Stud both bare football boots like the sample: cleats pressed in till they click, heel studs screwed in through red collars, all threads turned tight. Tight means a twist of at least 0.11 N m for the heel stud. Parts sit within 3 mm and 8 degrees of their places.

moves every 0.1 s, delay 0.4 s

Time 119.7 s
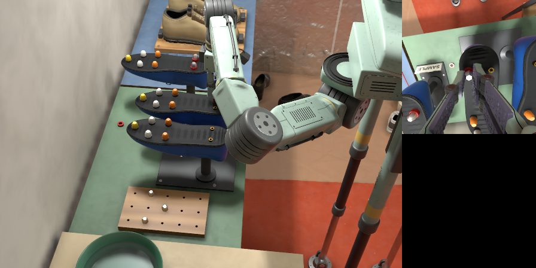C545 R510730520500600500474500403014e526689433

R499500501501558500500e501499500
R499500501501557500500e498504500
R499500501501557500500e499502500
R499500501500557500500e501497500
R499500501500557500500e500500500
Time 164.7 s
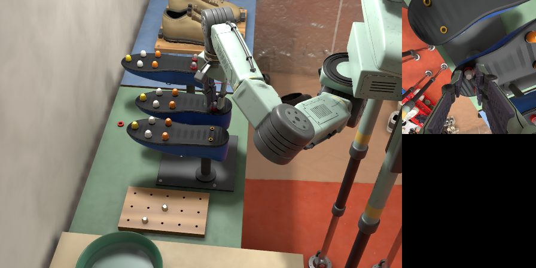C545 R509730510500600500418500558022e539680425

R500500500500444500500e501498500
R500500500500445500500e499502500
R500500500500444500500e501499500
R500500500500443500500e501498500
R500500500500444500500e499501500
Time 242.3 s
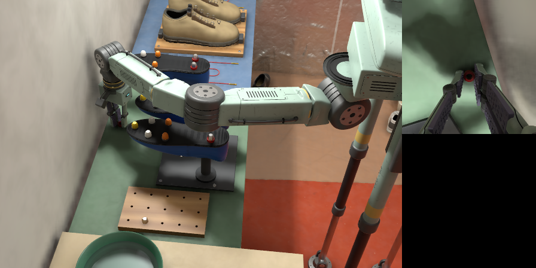C545 R436775538500600500412500548018e501706476

R503443498500490500500e506472504
R507444495500491500500e506473501
R515450490500491499500e510473491
R523455485500491499500e514473481
R531461479500491500500e518474470
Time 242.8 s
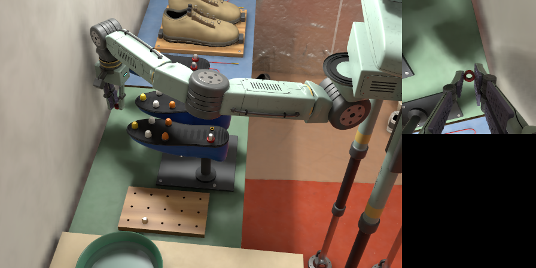C545 R436753538500600500408500539018e502695477

R537466474500491499500
R542474471500490499500e520489458
R544479470500490499500e522494457
R545485469500491499500e526492457
R545488469500491498500e529492460
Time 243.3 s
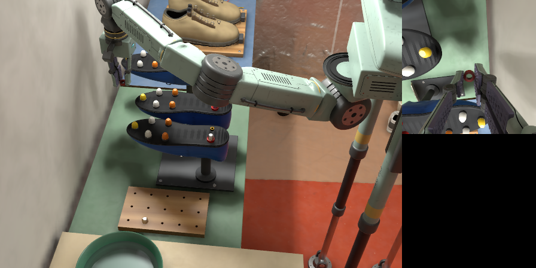C545 R443729533499600500403499525018e509681469

R547492468500491498500e526504460
R548494467500490499500e528509459
R548496467500490499500e533505461
R547498467500491499500e538500464
R547501468500491498500e540501467
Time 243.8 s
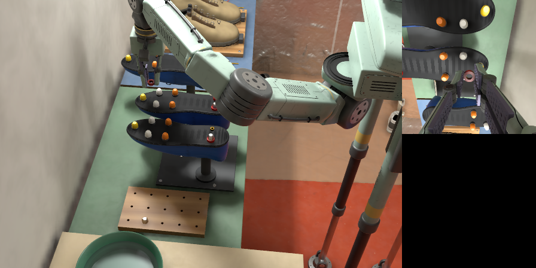C545 R467716516499600500400499506018e522675446

R546504468500491498500e542504468
R540511473500491499500e538509472
R533518478500492499500e532511477
R520519487500495499500e519510486
R509516494500497499500e509507493
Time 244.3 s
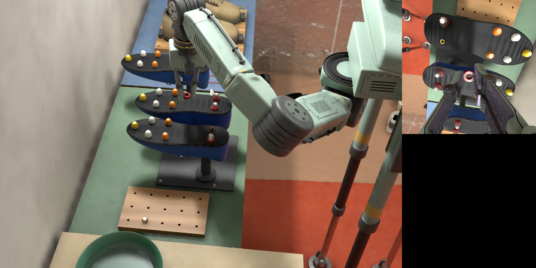C545 R492714499499600500401499489018e541677426

R502509499
hold
hold
hold
R499509499
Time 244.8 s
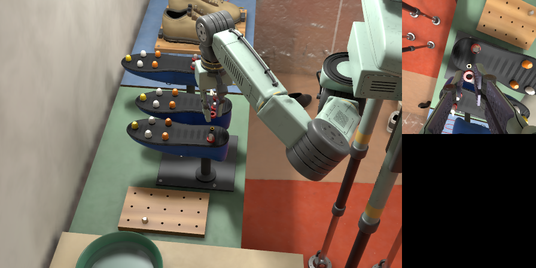C545 R506721489499600500403499477018e555681416

R500517499
R500519499
R500514500
R500510500
R500507500
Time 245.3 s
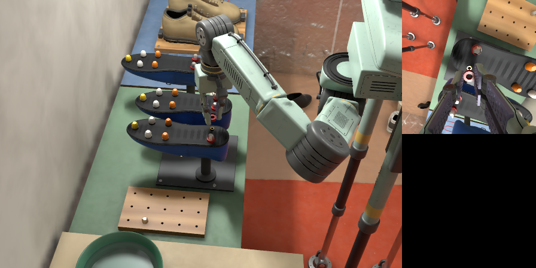C545 R506725489500600500403500477018e555682415

R500506500
R500505500
R500504500e501499500
R500504500e502498500
hold
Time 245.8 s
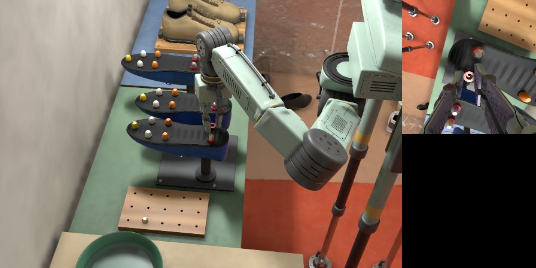C545 R506731489500600500403500477018e554686414

hold
hold
R500502500500500500510
R500502500500500500509
hold
hold
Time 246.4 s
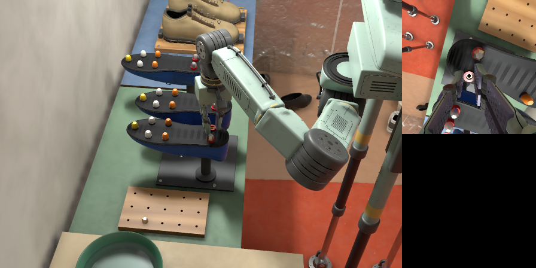C545 R506732489500600500403500477018e555686414

R500496500
R500490500
R499480499500498500500
R497471496500494500500
R490470489500489500503e506484504
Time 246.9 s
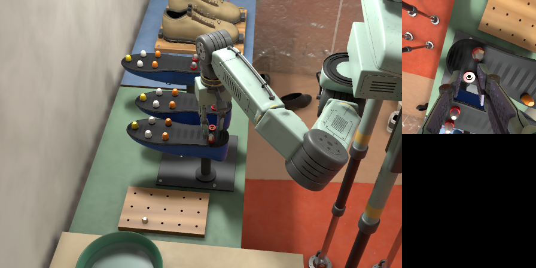C545 R506733489500600500403500477028e555686414

R479475477500485500500e507486503
R469485467500483500500e506492501
R464495462500482500500e502498500
R462502460500481500500e499500501
R461506458499480500500e496502501
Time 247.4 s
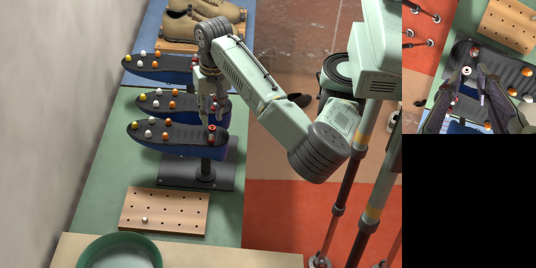C545 R505722487500600500405500469028e556681415

R462510459499480500500e493504501
R463514461499480501500e491505501
R463521461499480501500e490508501
R466528464500480501500e488511501
R470536469500480501500
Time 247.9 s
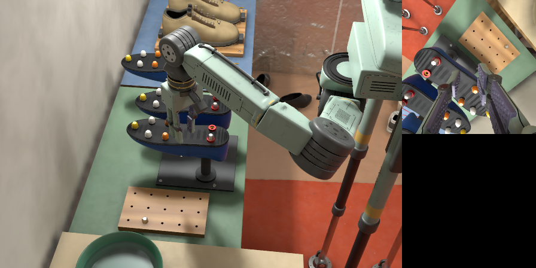C545 R488719470500600501419501442031e557680416

R475544474499480501500
R482551482499480501500e492521496
R489555490499480501500e496521495
R495554496499481501500e498520495
R499551499500483501500e498521495
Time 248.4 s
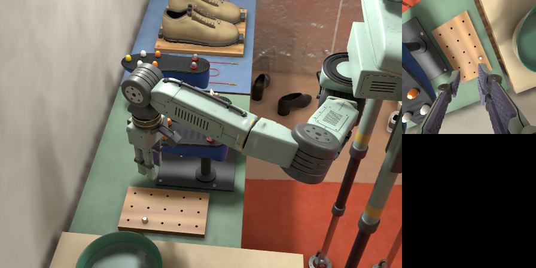C545 R469729450501600501445501417031e551685416

R500540500500487501500
R500527500500491500500
R500515500500495500500
hold
hold
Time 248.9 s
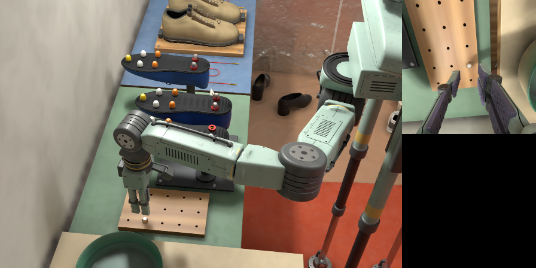C545 R462755443500600500477500403031e548696414

hold
hold
R500506500
R500512500
R500513500
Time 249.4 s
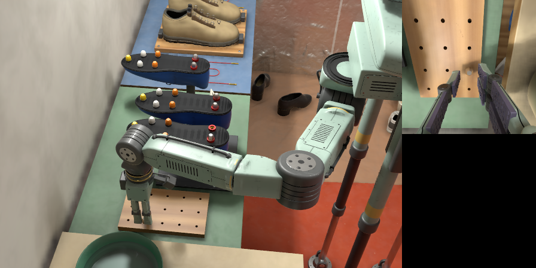C545 R462766443500600500489500401030e548700413

R500509500
R500506500
hold
R500502500
R500501500500500500470
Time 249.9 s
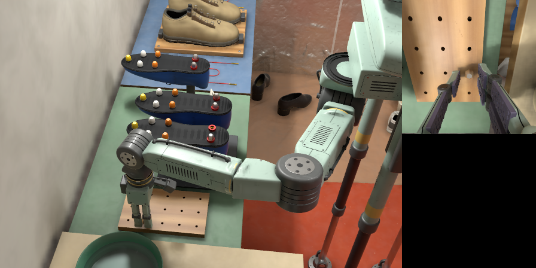C545 R462770443500600500489500401031e548702413

hold
hold
hold
hold
hold
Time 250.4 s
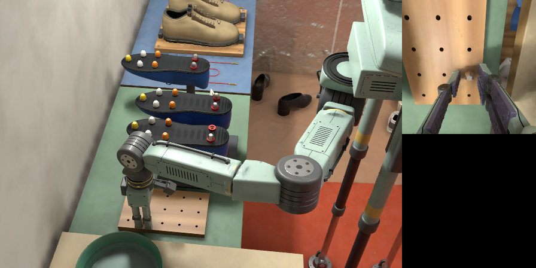C545 R462771443500600500489500401030e548703413

hold
hold
R500499500
R500494500
R500487500500499500500e502490501
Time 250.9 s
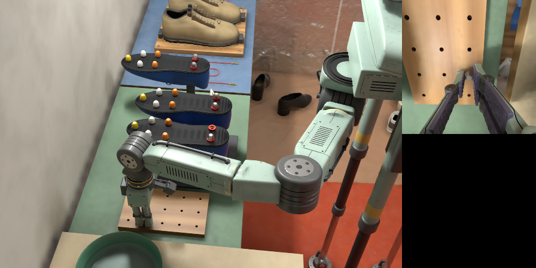C545 R462771443500600500489500401014e548703413

R500477500500496500500e502485502
R501467501500492500500e502481503
R503459503500487500500e502478504
R505454506500484500500e504474505
R510454510500482500500e507473505
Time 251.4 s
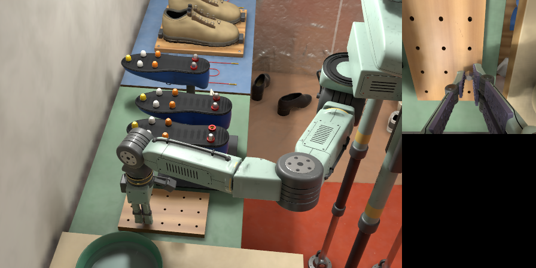C545 R462768443500600500489500401014e548701413

R514454515500481500500e509472505
R519460520500482499500e510477504
R522464524500482499500e509488501
R525470528501482499500e510490500
R528474531501482499500e511488500
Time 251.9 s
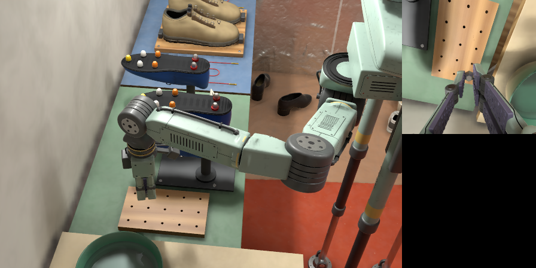C545 R466745446499600500517500401014e550689415

R531479533500482499500e508494499
R532484534500482500500e508496499
R532488535501482500500e508492501
R532490535501482499500e503497500
R533492536501481499500e502497501
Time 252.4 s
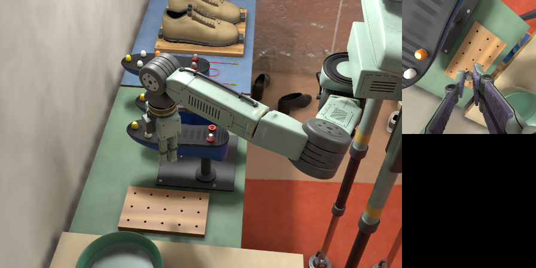C545 R479728460500600500548500412014e556680416

R533496536501482499500e500498501
R531497533501484499500e496501501
R525499528501486499500e496499502
R518501520500490500500e496499502
R511502512500494500500e496502500
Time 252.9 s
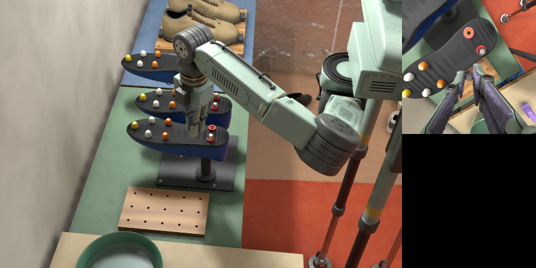C545 R496722478499600499575500433014e559677416

R504502505e496504499
R501501502501499499500
hold
hold
R499508500
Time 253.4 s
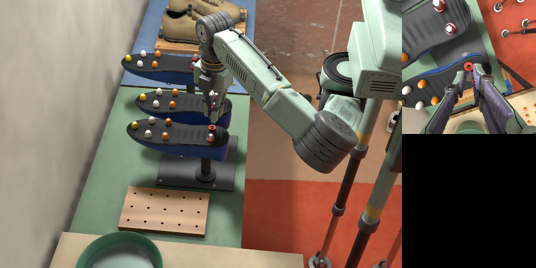C545 R506721489499600499585500448014e558677417

R499516499
R499517499
R500513500
R500509500
R500506500
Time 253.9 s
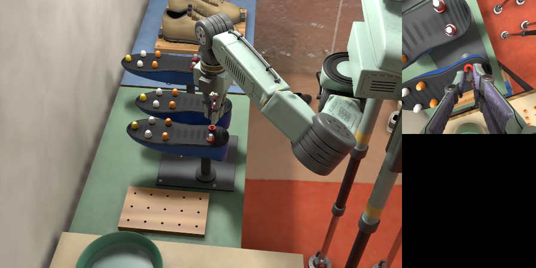C545 R506723489500600500586500449014e557678416

R500505500
R500504500
hold
hold
R500502500500522500500
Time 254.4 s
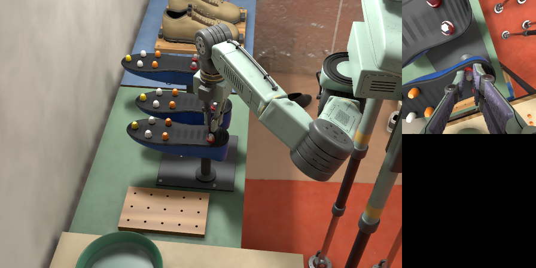C545 R506729489501600501586500449014e557681415

R500502500500544500500e488523496
R500502500500555500500e487524497
R500502500500554500500e494512498
R500502500500555500500e499504499
R500502500500556500500e499504499
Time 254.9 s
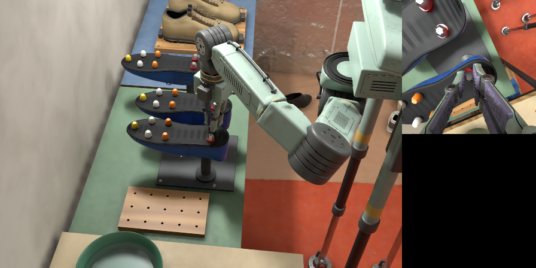C545 R506730489500600500574500432014e556683415

R500502500500555500500e501501499
R500502500500555500500e500502499
R500502500500554500500e500502499
R500502500500555500500e501501499
R500502500500555500500e499504499
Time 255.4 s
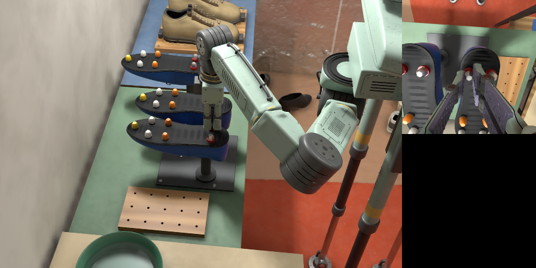C545 R506730489500600500494500400014e552689414

R500502500500556500500e500501500
R500502500500556500500e499502500
R500502500500556500500e500501500
R500502500500554499500e502496500
R500502500500554500500e501499500
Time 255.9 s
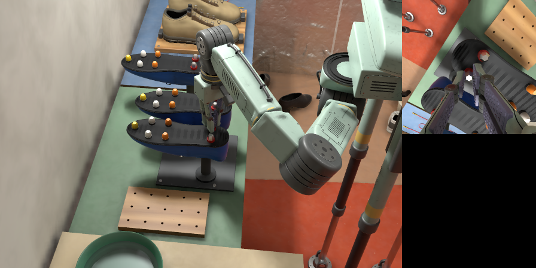C545 R506730489500600500409500458014e552689414

R500502500500555500500e500501500
R500502500500555500500e500501500
R500502500500555500500e499502500
R500502500500554500500e500500500
R500502500500554500500e499502500
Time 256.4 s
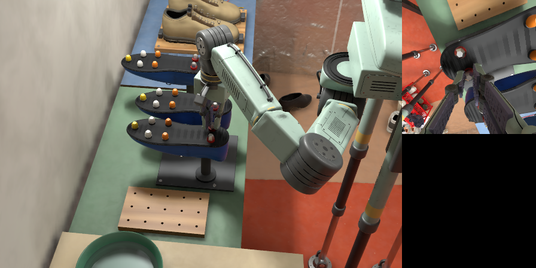C545 R506730489500600500416500554014e553689414

R500502500500555500500e500501500
R500502500500556500500e500501500
R500502500500554500500e498504500
R500502500499548500500e493511500
R500502500500541500500
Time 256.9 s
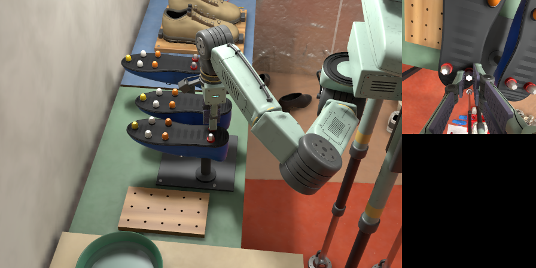C545 R506730489500600500498500600014e552689414

R500502500500525500500
Re498504500
hold
hold
R500502500500501500510
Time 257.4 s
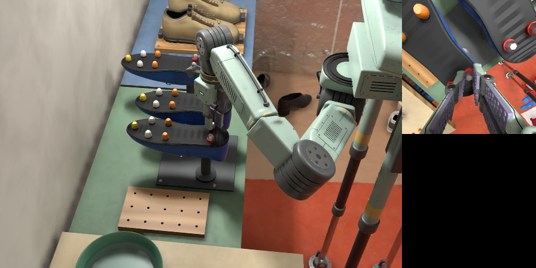C545 R506730489500600500573500568014e550693414

R500502500500501500508
hold
hold
R500500500500498500500
R500499500500492500500
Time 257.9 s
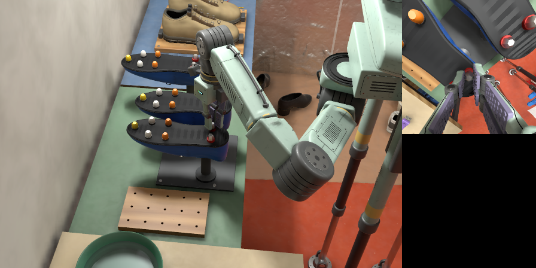C545 R506730489500600500576500565017e549694414

R500498499500483500500e505489501
R500498499500466500500
R500499500500452500500e515473502
R500500500500447500500e517469504
R500499500500445500500
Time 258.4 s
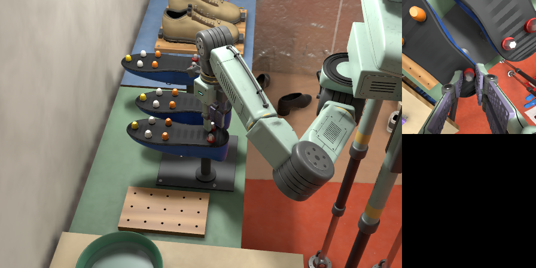C545 R506730489500600500573500568022e550694414

R500499500500445500500e508487502
R500500500500445500500e502497500
R500500500500445500500e501499500
R500500500500444500500e500500500
R500500500500444500500e500502499
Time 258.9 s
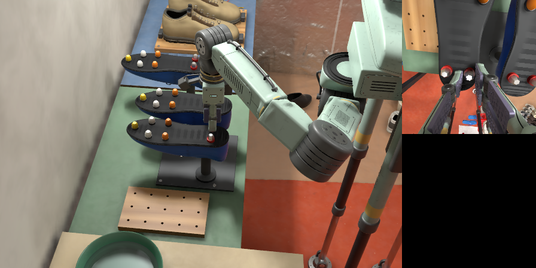C545 R506730489500600500490500600022e556681415

R500500500500445500500e500501499
R500500500500445500500e501500500
R500500500500444500500e501500500
R500500500500444500500e501499500
R500500500500445500500e500500500
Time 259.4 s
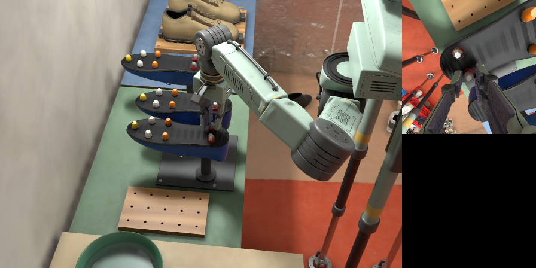C545 R506730489500600500410500545022e557680415

R500500500500444500500e500500500
R500500500500445500500e500500500
R500500500500444500500e499501500
R500501500500445500500e498504499
R500500500500445500500e500500500
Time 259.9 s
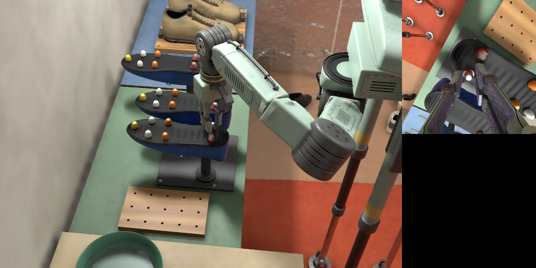C545 R506730489500600500415500448022e558680415

R500500500500445500500e501497501
R500500500500444500500e499501500
R500500500500444500500e500500500
R500500500500445500500e500498501
R500500500500446500500e498502500
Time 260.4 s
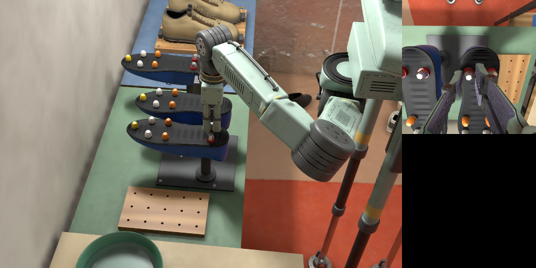C545 R506730489500600500499500400022e557681415

R500500500500455500500e499501500
R500500500500467500478
R500500500500481500500e502496501
R500500500500491500500e498504499
R500500500500497500500
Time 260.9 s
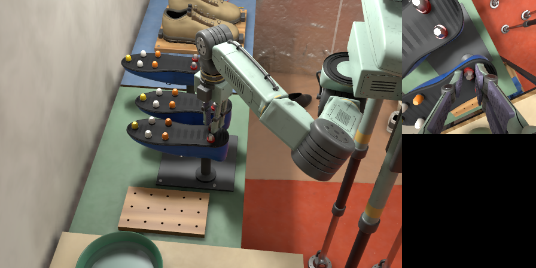C545 R506730489500600500583500444022e557680415

R500500500500503500500
R500500500500523500500
R500500500500544500500
R500500500500555500500e486526496
R500500500500557500500e495511498
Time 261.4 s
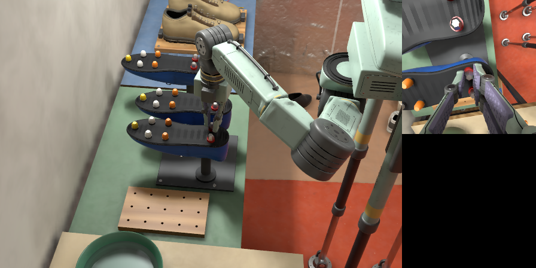C545 R506730489500600500594500467014e557680415

R500500500500557500500e498505499
R500500500500556500500e501499500
R500500500500557500500e503496500
R500500500500556500500e500501500
R500500500500557500500e500501500
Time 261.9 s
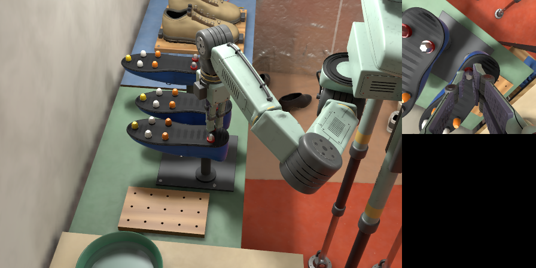C545 R506730489500600500539500408014e552689414

R500500500500557500500e498503500
R500500500500557500500e499501500
R500500499500558500500e501497501
R500500499500557500500e500499501
R500500499500557500500e499502500
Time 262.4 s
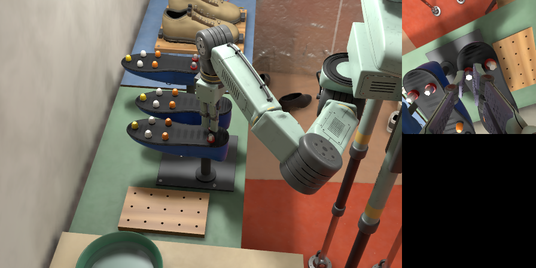C545 R506730489500600500441500419014e553689414

R500500499500558500500e501497501
R500500500499556500500e499498501
R500500500499556500500e498500501
R500500499500558500500e500501500
R500500499500557500500e501500500
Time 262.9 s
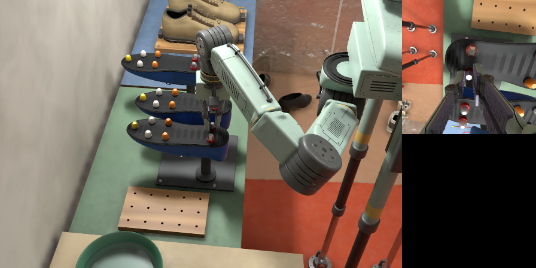C545 R506730489500600501401500511014e552690414

R500500499500558500500e501499500
R499500500500557500500e500499500
R499500500500557500500e498502500
R499500500500556500500e499501500
R499500500500556500500e496506500
